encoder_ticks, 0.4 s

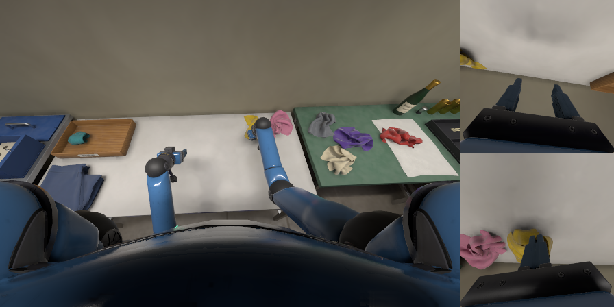R joints -8 23 76 0 -78 -10, 648 -140 96, 35 5 -94, -29 96 -5, 3. L joints 10 -14 131 7 -73 -9, 481 258 208, 71 0 -71, 0 100 0, 61. Torso joints 752. Base. Head 0 60. Camera 97 0 861, 50 0 -87, 0 -100 0
1963,2306,2908,2051,1166,1938,3,2160,1887,3540,2129,1222,1945,61,752,0,0,2048,2048,2731

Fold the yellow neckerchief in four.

1943,2246,3093,2048,1125,1843,5,2160,1887,3540,2129,1222,1945,61,752,0,0,2048,2048,2731
